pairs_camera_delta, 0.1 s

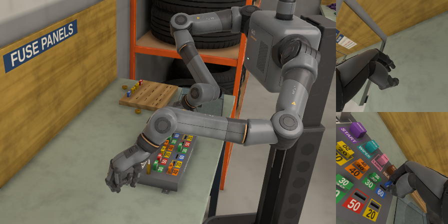R 19 60 1601, 0 72 69, -96 -19 20, 3, tips 17 37 123, 24 57 125, 6 56 124, -14 43 56. L -124 207 1112, -4 89 45, 94 -12 32, 30, tips 17 -24 124, 26 -70 125, 6 -70 124, -13 -40 67. Base. Camera 872, 5 -88 -46

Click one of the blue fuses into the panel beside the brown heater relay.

R: position x=+1 y=+6 z=+2 rotation rx=+1.8 ry=-2.5 rz=+2.8 grip=-3 thumb thumb_x=+7 thumb_y=+38 thumb_z=-22 index index_x=-2 index_y=-22 index_z=-11 middle middle_x=+0 middle_y=-19 middle_z=-11 ring ring_x=+0 ring_y=+0 ring_z=+0 | L: position x=+0 y=+0 z=+0 grip=+1 thumb thumb_x=+0 thumb_y=+0 thumb_z=+0 index index_x=+0 index_y=+0 index_z=+0 middle middle_x=+0 middle_y=+0 middle_z=+0 ring ring_x=+0 ring_y=+0 ring_z=+0 | base forward=+0 left=+0 turn_left=+0.0
